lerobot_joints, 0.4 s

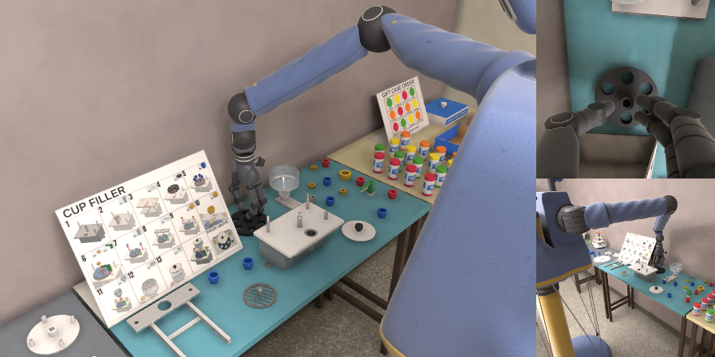R joints 96 21 -125 81 -59 10 -30, 866 -145 63, -1 0 -100, -100 -1 1, 32, tips 0 -29 176, 15 25 178, -15 25 178. Torso joints 797. Base. Camera -128 696 961, 62 -59 -52, -69 -72 -1
{"j1.pos": 96.1, "j2.pos": 21.4, "j3.pos": -125.0, "j4.pos": 81.1, "j5.pos": -58.7, "j6.pos": 10.3, "j7.pos": -29.6, "grip.pos": 21, "thumb_x.pos": 0.0, "thumb_y.pos": -29.4, "thumb_z.pos": 176.0, "index_x.pos": 15.2, "index_y.pos": 24.7, "index_z.pos": 177.8, "middle_x.pos": -15.2, "middle_y.pos": 24.9, "middle_z.pos": 177.8, "t1.pos": 796.6, "forward.pos": 0.0, "left.pos": 0.0, "turn_left.pos": 0.0}

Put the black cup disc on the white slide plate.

{"j1.pos": 94.2, "j2.pos": 21.0, "j3.pos": -125.1, "j4.pos": 79.7, "j5.pos": -57.7, "j6.pos": 9.4, "j7.pos": -29.8, "grip.pos": 17, "thumb_x.pos": 0.0, "thumb_y.pos": -26.3, "thumb_z.pos": 175.4, "index_x.pos": 15.2, "index_y.pos": 23.4, "index_z.pos": 177.4, "middle_x.pos": -15.2, "middle_y.pos": 23.7, "middle_z.pos": 177.2, "t1.pos": 796.7, "forward.pos": 0.0, "left.pos": 0.0, "turn_left.pos": 0.0}
